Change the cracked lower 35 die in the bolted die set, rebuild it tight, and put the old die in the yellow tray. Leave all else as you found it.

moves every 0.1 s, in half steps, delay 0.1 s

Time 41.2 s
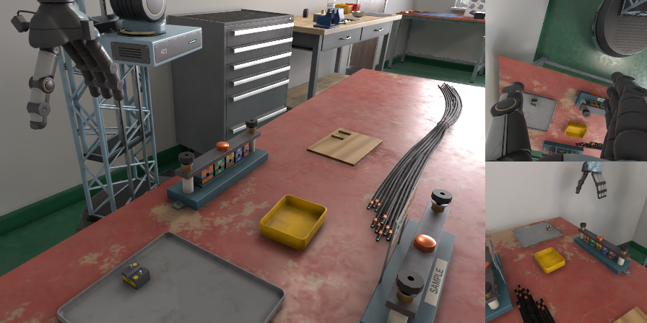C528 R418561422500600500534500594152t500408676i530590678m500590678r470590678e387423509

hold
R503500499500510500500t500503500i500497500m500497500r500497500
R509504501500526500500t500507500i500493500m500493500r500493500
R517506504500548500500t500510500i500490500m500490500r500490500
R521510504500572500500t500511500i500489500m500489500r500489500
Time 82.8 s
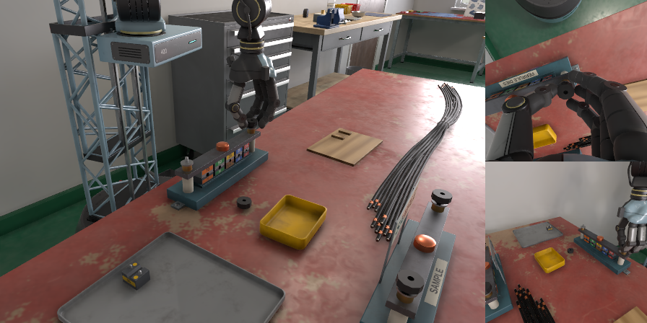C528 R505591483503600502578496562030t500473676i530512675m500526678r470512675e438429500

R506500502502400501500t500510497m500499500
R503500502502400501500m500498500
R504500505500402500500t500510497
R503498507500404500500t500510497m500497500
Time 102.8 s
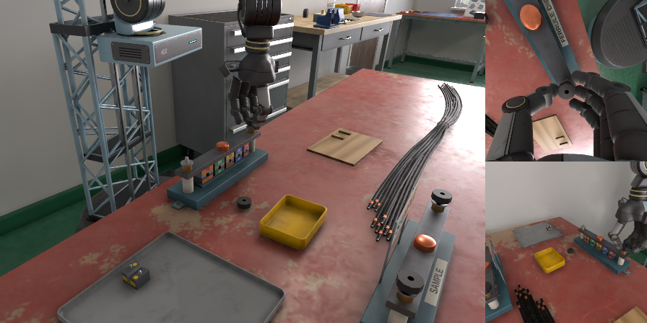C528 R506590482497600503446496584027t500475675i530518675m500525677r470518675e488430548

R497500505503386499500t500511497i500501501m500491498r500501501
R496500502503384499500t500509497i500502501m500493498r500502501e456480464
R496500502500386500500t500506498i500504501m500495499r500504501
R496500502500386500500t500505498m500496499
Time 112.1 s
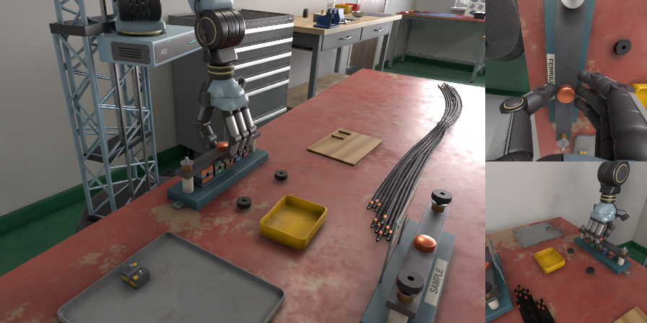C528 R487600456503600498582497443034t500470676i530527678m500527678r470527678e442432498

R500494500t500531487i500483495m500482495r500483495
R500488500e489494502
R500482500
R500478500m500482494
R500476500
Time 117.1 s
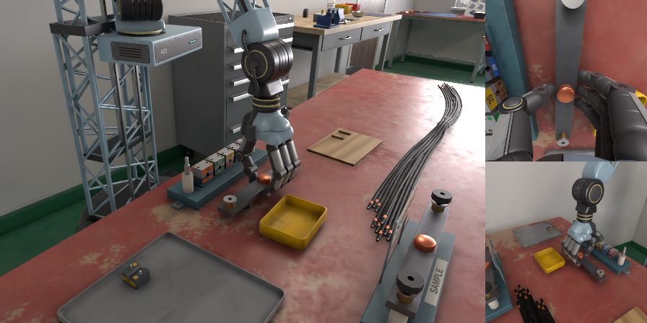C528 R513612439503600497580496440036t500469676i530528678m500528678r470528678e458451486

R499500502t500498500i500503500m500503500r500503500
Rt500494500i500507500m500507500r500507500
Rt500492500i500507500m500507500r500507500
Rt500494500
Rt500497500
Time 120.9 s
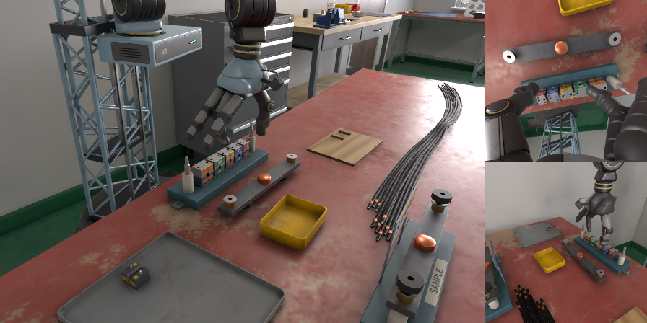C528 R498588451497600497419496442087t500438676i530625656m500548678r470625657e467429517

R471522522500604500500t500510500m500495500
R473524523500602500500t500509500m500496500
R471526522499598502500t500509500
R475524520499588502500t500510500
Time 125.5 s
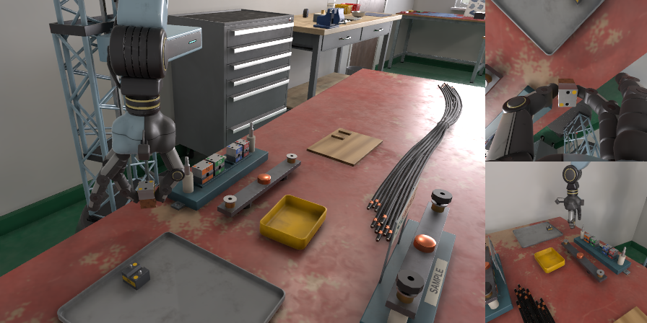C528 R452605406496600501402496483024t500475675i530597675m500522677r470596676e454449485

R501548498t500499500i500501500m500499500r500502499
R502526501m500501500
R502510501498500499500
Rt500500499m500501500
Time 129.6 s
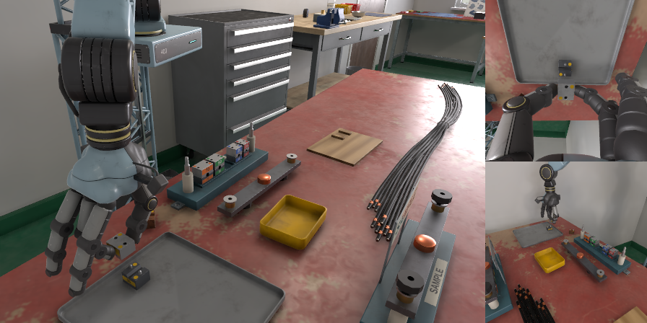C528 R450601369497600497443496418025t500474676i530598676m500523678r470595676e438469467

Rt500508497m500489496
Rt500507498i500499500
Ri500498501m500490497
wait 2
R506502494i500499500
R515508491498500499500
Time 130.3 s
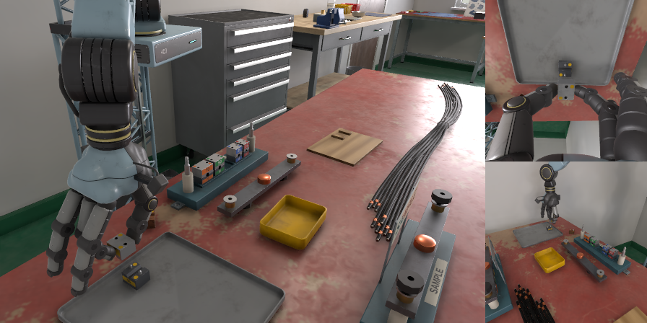C528 R450602369497600496443495418025t500474676i530595677m500523678r470594677e438469467

R523516486497498501500t500506498
R527518484497498501500m500491497
R519520489
R508522495t500505499m500493498
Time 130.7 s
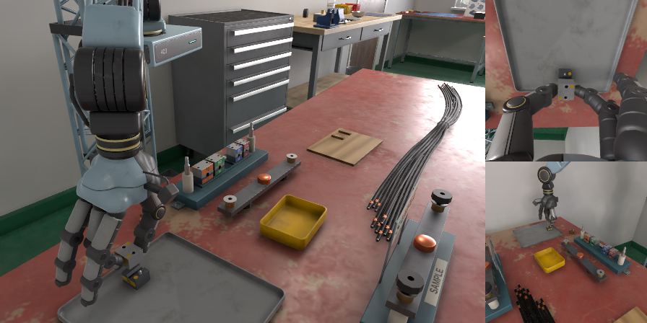C528 R454605366497600495443494418025t500474676i530594676m500523678r470594677e441473465

R500520500t500502499m500498499
R502516501t500499500m500499500
Rt500501500m500499500
R500502500t500501500m500499500
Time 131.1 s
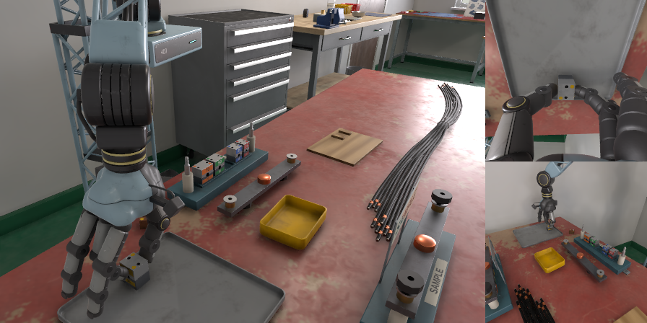C528 R455609365497600495443494418027t500474676i530594676m500524678r470594677e442476464

Rt500501500
hold
Rt500499500m500501500
Rt500495500m500504500
Rt500492499i500514493m500507499r500514493
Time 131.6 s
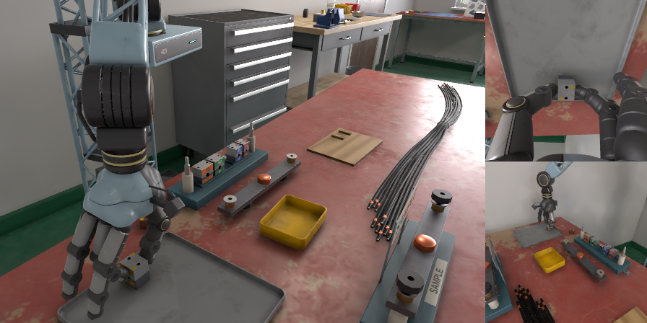C528 R455609365497600495443494418028t500473676i530594676m500524678r470594677e442477464

Ri500517491m500506500r500519489
Rt500497500i500517490r500523486
Ri500516489m500501500r500515489
R500500500i500514489r500512491
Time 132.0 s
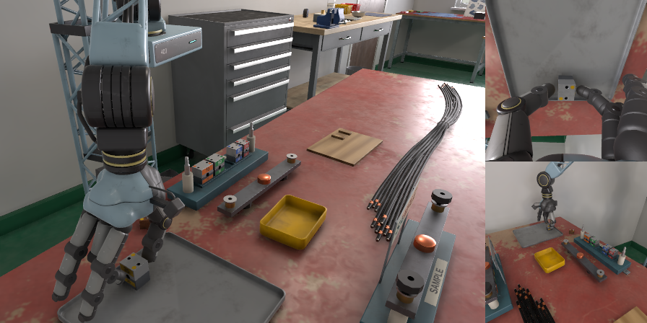C528 R455609365497600495443494418041t500466675i530609669m500531678r470612667e442477464

R500508500i500511491r500506495
R500516500t500502500i500507494m500499500r500507494
R500520500503500499500t500505500m500496500r500504496
R500518500t500505500
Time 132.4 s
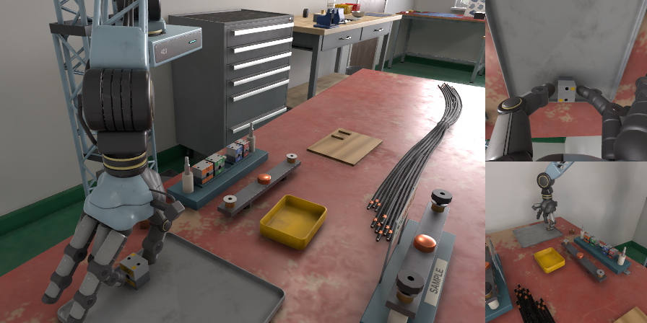C528 R455611365497600495443494418040t500467676i530623658m500530678r470623659e442478463

R500512500t500505500m500496500
Rt500505500m500496500
R500502500500502500500t500505500m500496500
Rm500496500
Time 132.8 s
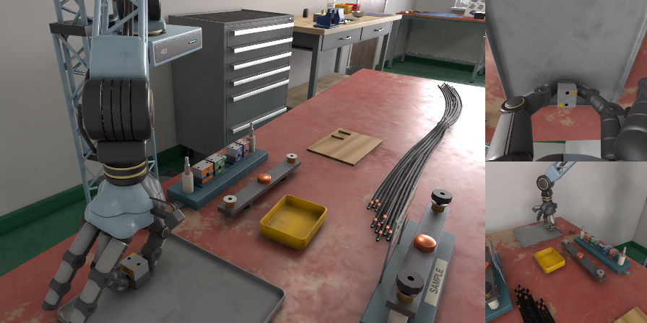C528 R455614365498600496444496418030t500472676i530625657m500526678r470624657e442480462

Rt500506498i500498502m500491497r500498502
Rt500515494i500494505m500477491r500494505
R500498500t500521491i500493506m500470486r500493506
R500486500t500519492i500492506m500473488r500492506
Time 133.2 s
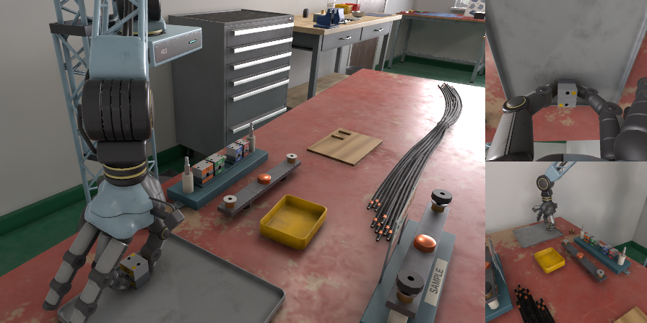C528 R455614365498600496443496418025t500475676i530623658m500523677r470623659e442480462

R502470501t500519493i500492506m500472488r500492506
R506444516500506500500i500492506r500492506
R513424535500516500500i500492505r500492505
R524420561500530500500i500492505r500492505
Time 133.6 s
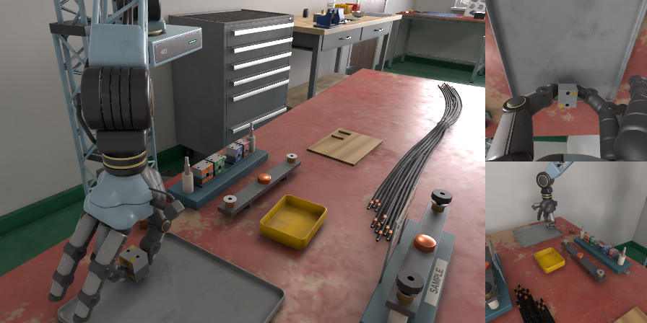C528 R456608366498600497441496419024t500476675i530614666m500523677r470613666e442476464

R532428586500542500500i500492505r500492505
R539442602500550500500i500492505r500492505
R540452610502552501500i500492505r500492505
R541464613502554501500i500491504m500473489r500493504e547432574
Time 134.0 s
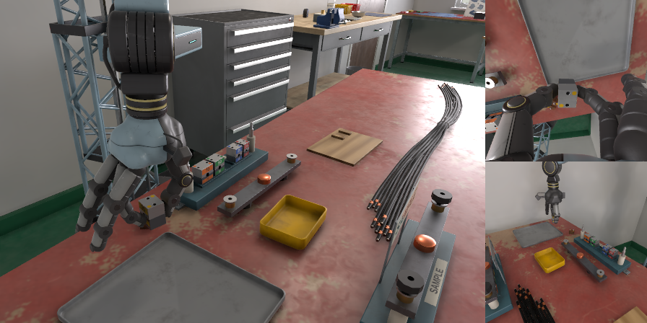C528 R462593383497600496420496440024t500476675i530604671m500523677r470604672e449456478

R543472614502554501500e544440574
R543478617502556501500e546446576
R544482615502556501500
R544488615502556501500t500517494i500499501r500499500
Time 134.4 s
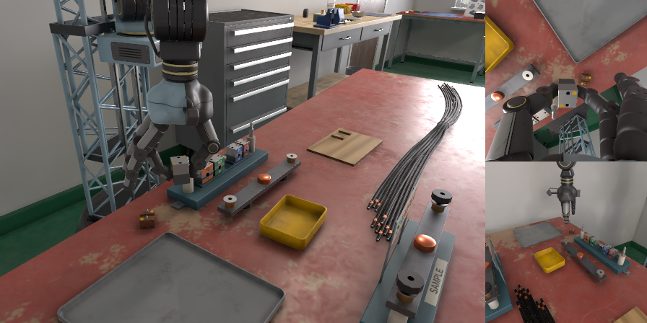C528 R471587408496600498403496477024t500476675i530595676m500523677r470598676e459442495

R543494617502556501500
R543500617502556501500
R544506615500554500500m500474489r500498501
R540516610500552500500
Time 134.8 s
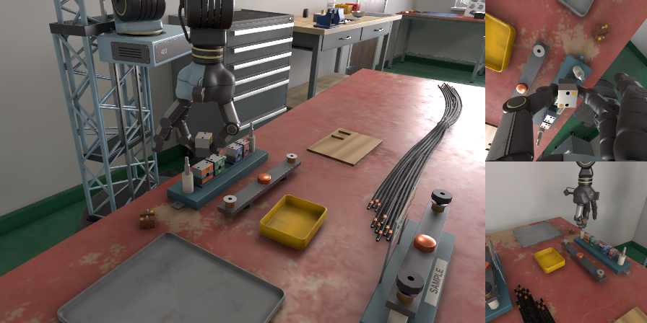C528 R480586434496600500402496519024t500476675i530595676m500523677r470596676e469434512

R537526601502548501500t500517494m500475490e534494546
R529538576502538501500r500499500
R519546551503524499500
R510542525501512498500
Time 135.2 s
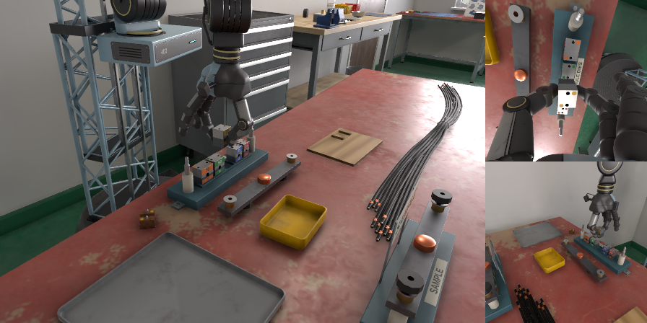C528 R488592455496600501415496552024t500476675i530594676m500523677r470594677e476432523

R502530508
R499514502
hold
hold
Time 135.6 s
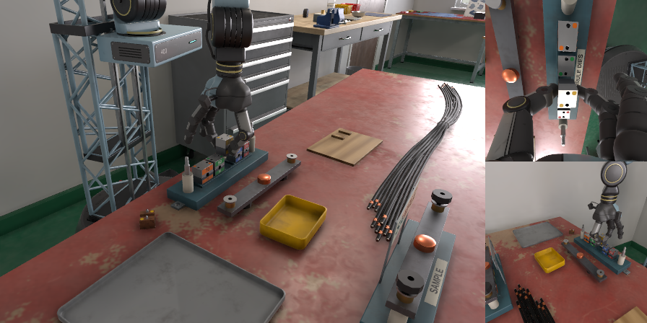C528 R489599458497600502418496557024t500476675i530594676m500523677r470594676e479435521

hold
Rt500516494m500476490
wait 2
R501514498511500505500
R504530498522498510500
R503532495525498509500
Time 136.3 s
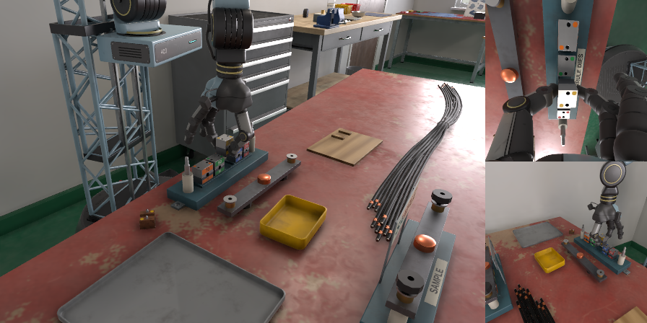C528 R489600458496600505418493557024t500476675i530594676m500523677r470594676e481437519

R499522494521500504500
R498512496512500500500
R501510498
R502506501
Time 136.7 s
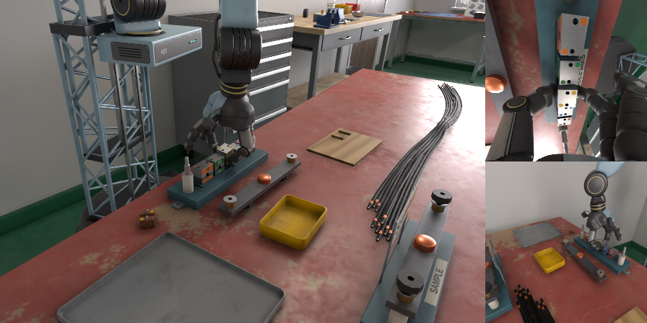C528 R490606458491598520418481554024t500476675i530594676m500523677r470594676e485446511

R500506500500500500500
R499504497
R501500496
R501500496m500475490
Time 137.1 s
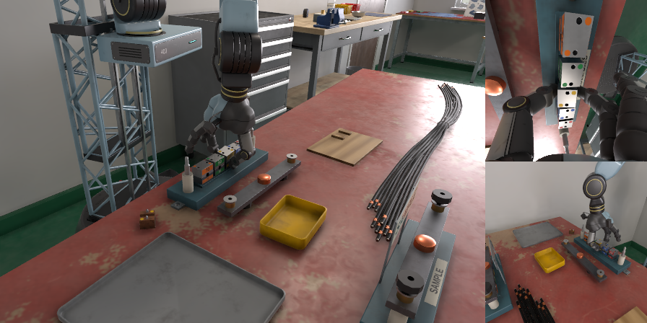C528 R490608457491598520418481554024t500476675i530594676m500523677r470594676e485447510

R501500496498500499500
R498500499491500499500
R499502502482500498500
R499504504479500496500
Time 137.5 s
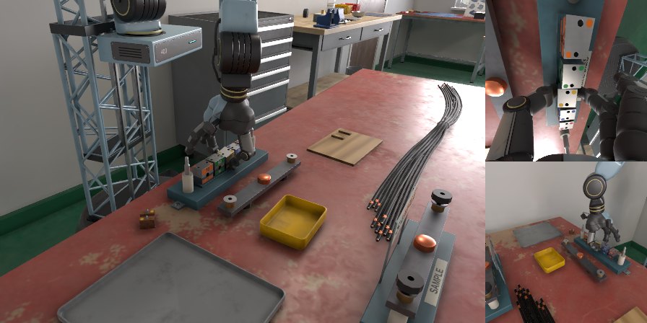C528 R490608457492598518418483554024t500476675i530594676m500523677r470594676e485446511

R498504506481500497500t500512496m500480493
R499504504487500498500t500504499m500493498
R499506504t500501500m500499500
hold
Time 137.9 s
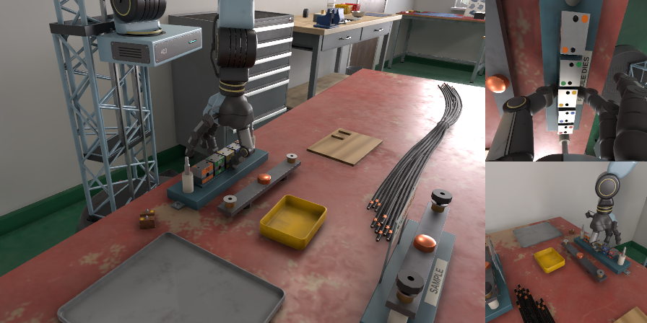C528 R490609458494600505418492556025t500476675i530594676m500524678r470594676e485442516

R499504502t500501500
hold
Ri500530481m500496499r500530481
Ri500517491r500517491
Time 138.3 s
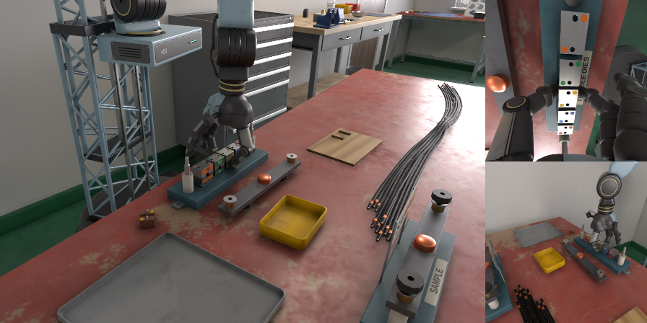C528 R490609458494600504418493556026t500475675i530595676m500525678r470595676e485442516

Ri500502499m500498500r500502499
Rt500499500i500485509m500501500r500481510
hold
Rt500498500i500490505m500501500
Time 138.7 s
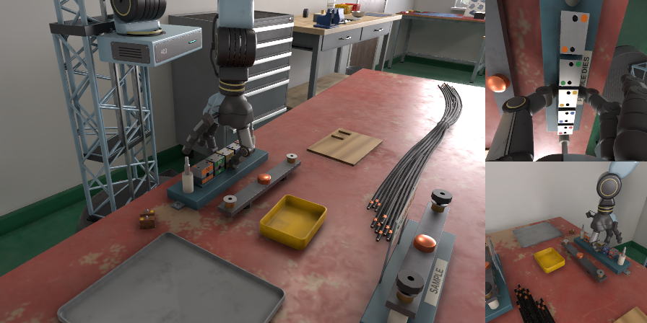C528 R490609458494600504418493556027t500475675i530603673m500526678r470600673e485442516

Ri500493503m500501500
Rt500496501m500503500
Rt500493501m500505500
Rt500493501m500504500
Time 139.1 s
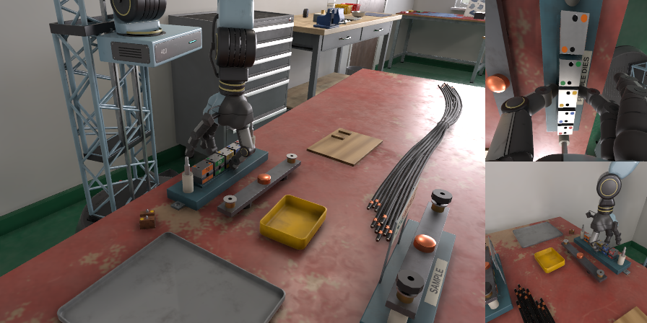C528 R490609458494600504418493556030t500474675i530595676m500528678r470594676e485442516

Rt500492501m500502500
Rt500493501
Rt500493501
R500502500t500492501i500505497m500501500r500505498
R500492500t500487502i500517491m500504500r500517491
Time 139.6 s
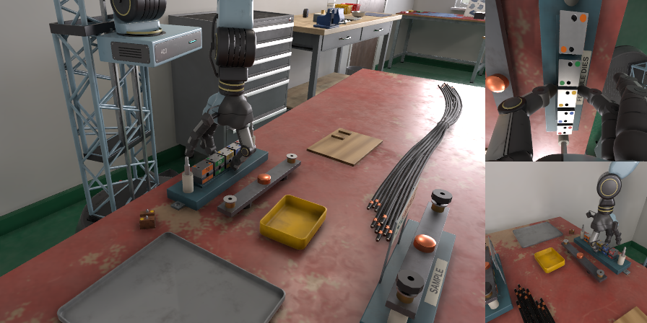C528 R490609458494600504418493556038t500470675i530595677m500531678r470594676e485442516

R500480500t500485502i500517491m500506500r500520489
R502458501t500493501i500516490r500519488
R500444500t500500499i500514490r500514490
R500450500t500503500i500512490r500510492
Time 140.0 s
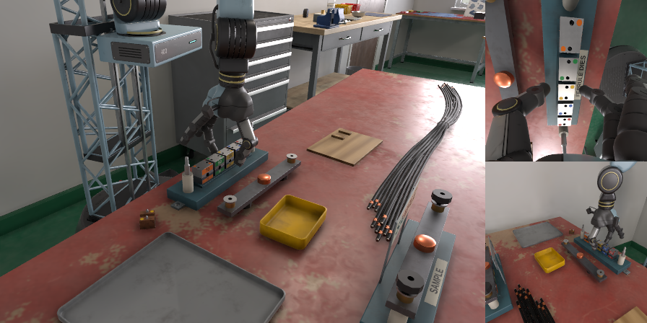C528 R490602458494600504418493556055t500457676i530613667m500536678r470615665e483439519

R500468500t500503500i500509492r500507494
R502486501t500502500i500504496
R500496500i500505496
Ri500505496r500501499
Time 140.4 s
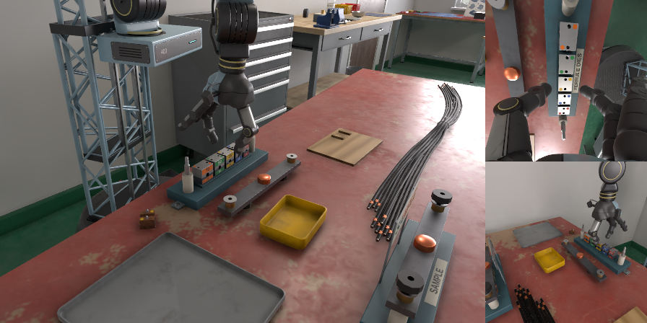C528 R490596458494600504418493556053t500460676i530620662m500537678r470624658e481435523

Ri500505496
hold
Rt500493503i500496503m500508502r500496504
Rt500475505i500485511m500521503r500485511
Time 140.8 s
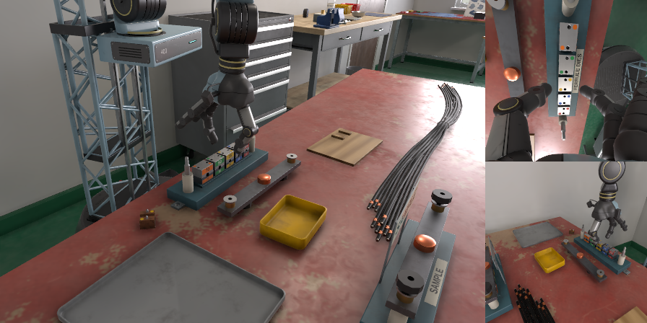C528 R490596458494600504418492556053t500461676i530624657m500537678r470624657e481435523

Rt500458503i500475516m500540502r500474517
Rt500454498i500472517m500541499r500472517
Ri500479511r500479511
Rm500519496
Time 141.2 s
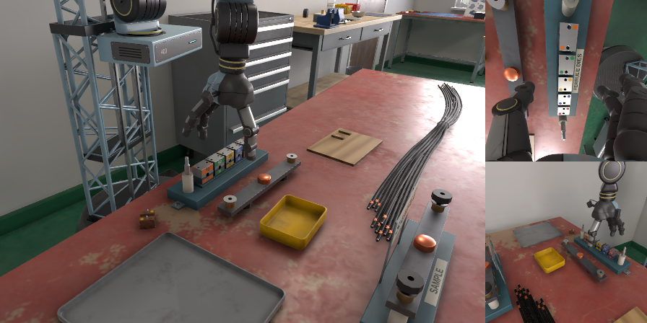C528 R490596458494600504418492556134t500420680i530599674m500577681r470599674e481435523

Rt500491496
Rt500496498
R500498500500498500500t500499499i500498501m500499500r500497501
R504492498500488500500t500504499i500494500m500494500r500494500
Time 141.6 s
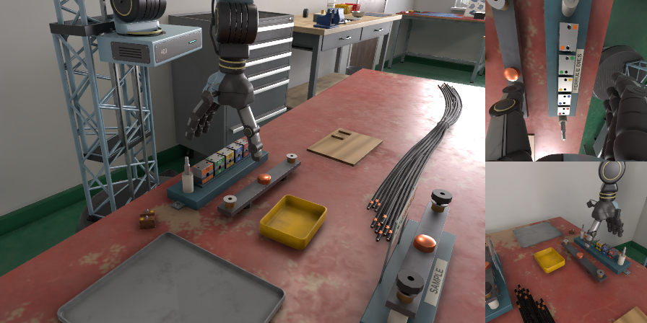C528 R490596458494600504417492556152t500408676i530591678m500590678r470591678e481435523

R509488494500470500500t500508500i500491500m500491500r500491500
R516488487501440498500t500510500i500489500m500490500r500490500e477492487
R524492482501414498500t500510500i500490500m500490500r500490500e471492479
R527496477501398498500t500509500i500490500m500489500r500489500e471496474
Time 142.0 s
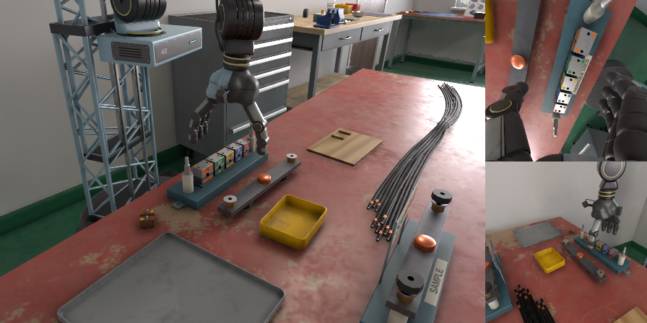C528 R492594456493600502404493525139t500417676i530580678m500579679r470580678e479434522

R530502476501392498500t500507500i500489500m500490500r500489500e471498471
R529506478501392498500t500506500i500489500m500490500r500489500e468502465
R527508477501392498500t500506500i500489500m500489500r500489500e465502463
R527508477501394498500t500507500i500489500m500489500r500489500e462506459
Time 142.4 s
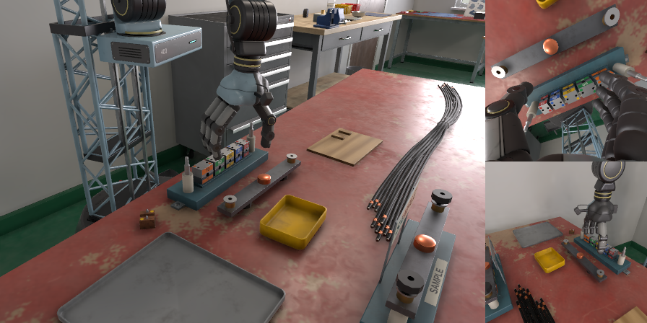C528 R499595451494600497416493447118t500425677i530567678m500567679r470567678e473433516

R527510477501396498500t500508500i500489500m500489500r500489500
R527510477501398498500t500509499i500489500m500490500r500488500
R527512477502398497500t500509499i500489500m500489500r500488500
R526514479502400497500t500510500i500490500m500490500r500495500
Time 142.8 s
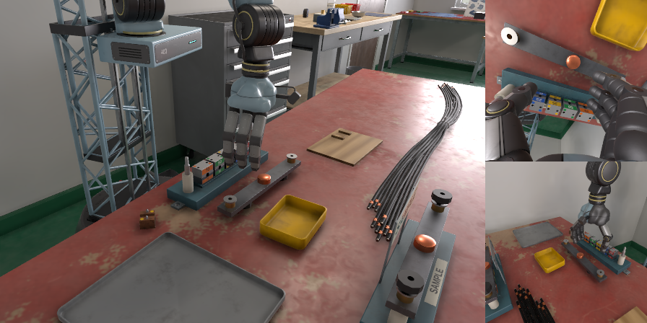C528 R505597446498600495479494402097t500434676i530554678m500554679r470553678e465436507

R524514478501402498500t500510500i500495500m500495500r500495500
R523516479503402499500t500511500i500496500m500496500r500496500
R525520480503402499500t500510500e457536438
R520520480501418498500t500499500r500499500e463532447
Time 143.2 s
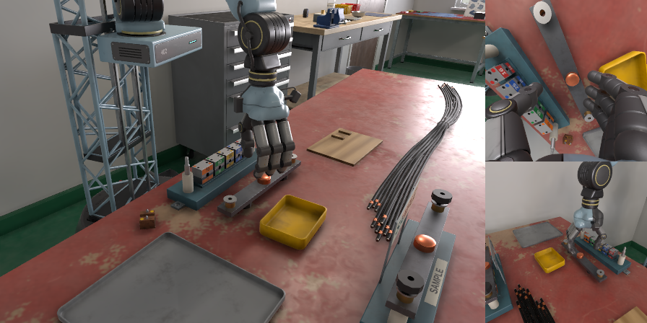C528 R510600441502600497553496415079t500445676i530547678m500547679r470547678e457441495

R513516487500446500500t500507499i500494499m500494499r500494499e477524466
R508510495500472500500t500501500i500499500m500500499r500499500e489514483
Rt500505500i500501500m500501500
Rt500504500i500501500m500501500r500500501
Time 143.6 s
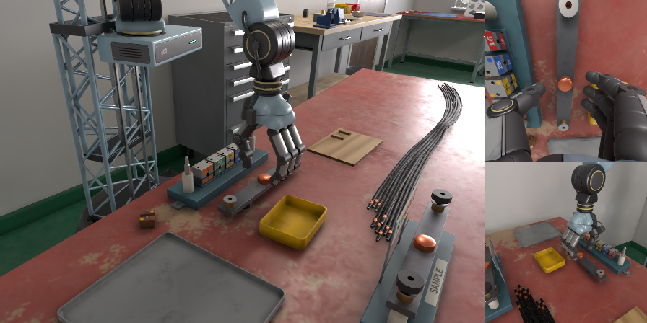C528 R513603439503600498579496439071t500449676i530543678m500544678r470544678e452447487

Rt500503500i500502500m500501500r500502500
R500500500500500500500i500501500r500501500
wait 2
R500502500
R500510500
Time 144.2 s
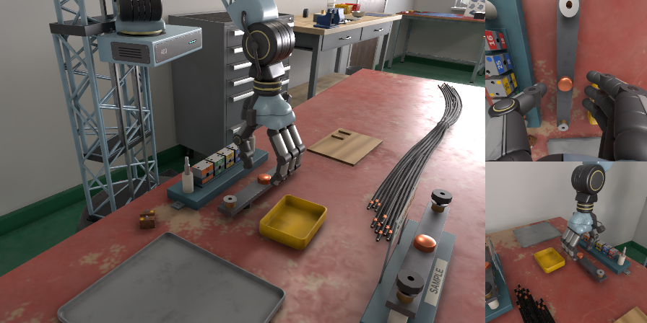C528 R513603439503600498579496439070t500452676i530545678m500545678r470545678e452447487

R502520501t500502500i500498500m500498500r500498500
R501532503t500505500i500495500m500495500r500495500
R499538502t500509500i500491500m500491500r500491500
R499534502t500511500i500489500m500489500r500489500
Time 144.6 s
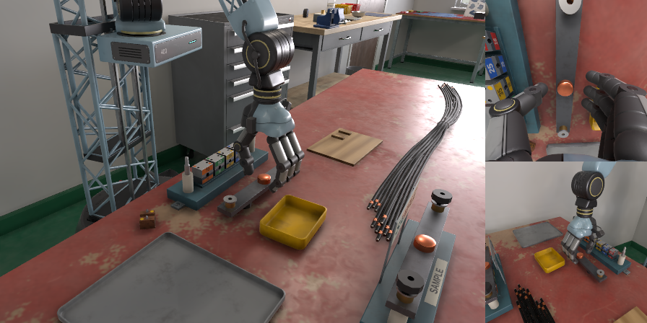C528 R513609439503600498579496439065t500454676i530543678m500543678r470543678e454449485

R500524500t500512500i500488500m500488500r500488500
R500512500t500512500i500488500m500488500r500488500
Rt500513500i500489500m500489500r500489500
Rt500505499i500498499m500498500r500497499
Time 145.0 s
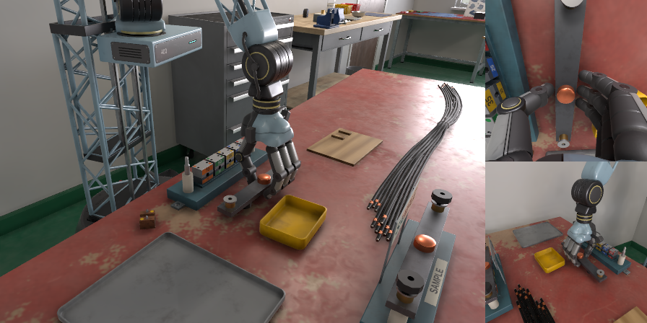C528 R513613439503600498579496439039t500467676i530529678m500529678r470529678e456452484

Rt500514495i500493498m500493498r500492497
R500498500t500525490i500487496m500488496r500487495
R500492500t500530487i500484495m500484495r500483495
R499482502t500530487i500484495m500484495r500483495
R495464504t500531486i500482494m500482494r500481494
R487446508500498500500t500531487r500482494
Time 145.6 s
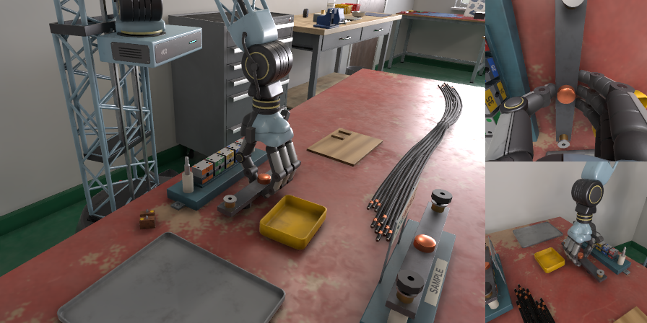C528 R513613439503600498579496439032t500471675i530526678m500527678r470527678e456452484

R475428517t500530487
R464422522500498500500i500483495m500483495
R461422527500496500500
R461428527500496500500
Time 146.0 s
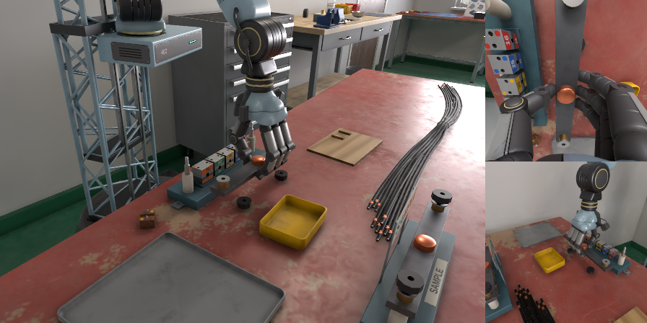C528 R508600442503600498580496440032t500471675i530526678m500526678r470526678e449442490

R464440522e457460529
R471450519502498501500t500529488i500484495m500484495r500483495e464470522
R481466511e479480517
R490476508
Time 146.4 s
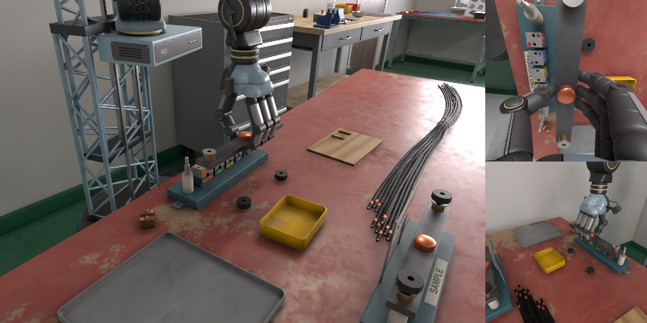C528 R500588447503600498581496442032t500471675i530526678m500526678r470526678e440432497

R495486504t500528489
R497490501r500484495
Rt500527489
Ri500485495m500485495
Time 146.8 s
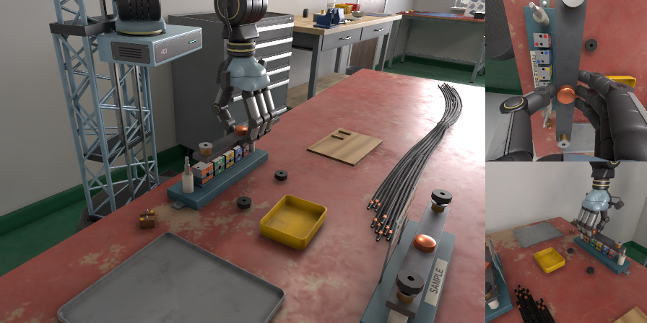C528 R499586448503600498582496442032t500471675i530526678m500526678r470526678e439430499

hold
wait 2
R494492506
R486492510
R474492519498498499500
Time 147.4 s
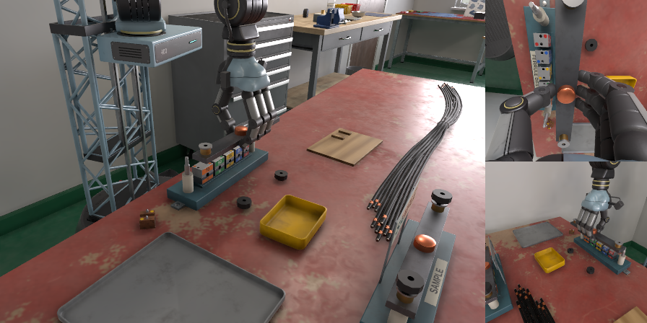C528 R498586448503600498582497442032t500471675i530526678m500526678r470526678e439430499

R464494526
R461494530
R464494526
R474500519
